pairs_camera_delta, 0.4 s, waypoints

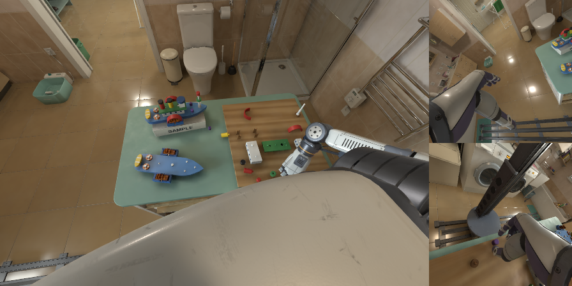R 317 143 691, 1 50 87, -60 69 -39, 16, tips 15 25 125, 15 68 125, 7 43 75, -10 40 66, -22 39 60. L -578 87 152, 0 50 87, 39 80 -46, 96, tips 15 12 123, 21 -106 124, 4 -106 125, -13 -107 122, -28 -104 102. Base. Head -23 60. Camera 707, 0 -50 -87

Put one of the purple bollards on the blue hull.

R: position x=+0 y=+6 z=+9 grip=-13 thumb thumb_x=+0 thumb_y=+10 thumb_z=+0 index index_x=+0 index_y=-8 index_z=+0 middle middle_x=+0 middle_y=+0 middle_z=+0 ring ring_x=+0 ring_y=+0 ring_z=+0 little little_x=+0 little_y=+0 little_z=+0 | L: position x=+0 y=+0 z=+0 | base forward=+0 left=+0 turn_left=+0.0 | head pan=+0.1 tilt=+0.0
